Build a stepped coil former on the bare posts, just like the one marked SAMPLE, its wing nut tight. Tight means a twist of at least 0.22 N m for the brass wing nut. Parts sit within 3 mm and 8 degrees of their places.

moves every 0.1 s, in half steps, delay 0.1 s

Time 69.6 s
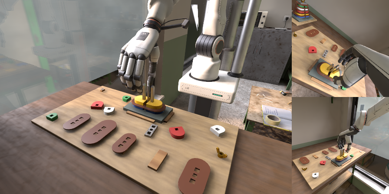C529 R499564394499600499447499415061t521525677i530608678m506608678r482609673l461611655e585460487

R473460470502534499500
R470474467500538500500
R470486467501540502500
R469494465501540502500
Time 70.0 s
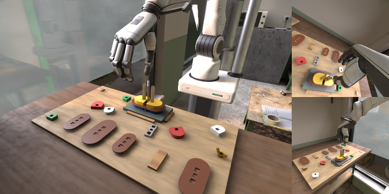C529 R493553387500600500425500434061t521525677i530608678m506608678r482609673l461611655e582460483

R467498461501542502500
R462500457499550503500
R455502451499556503500
R452508448501560502500
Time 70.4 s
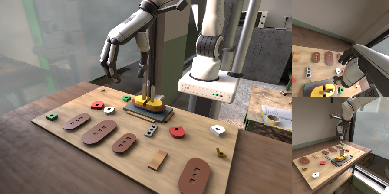C529 R486552380500600499408500460061t521525677i530608678m506608678r482609673l461611655e576461476

R451520446503562501500
R453542447503560503500
R457564450501556504500
R460576453501552502500
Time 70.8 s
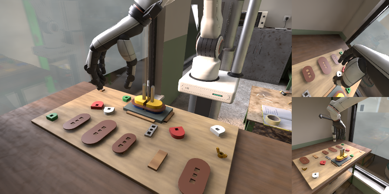C529 R475556368500600500400500506061t521525677i530608678m506608678r482609673l461611655e564468455

R462578459501548502500
R467578466501542502500
R474576474501532502500
R484562482500522500500
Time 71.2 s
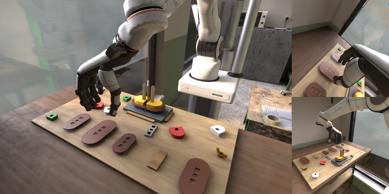C529 R466573359499600501409499542061t521525677i530608678m506608678r482609673l461611655e552484434

R494538491
R498516501
hold
R501500502
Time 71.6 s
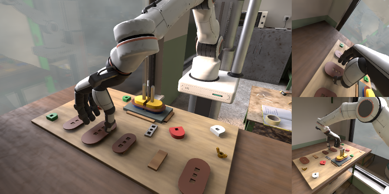C529 R464582356499600501414498551061t521525677i530608678m506608678r482609673l461611655e548492428

hold
hold
R501502502
R501506502
R499510503499500503500
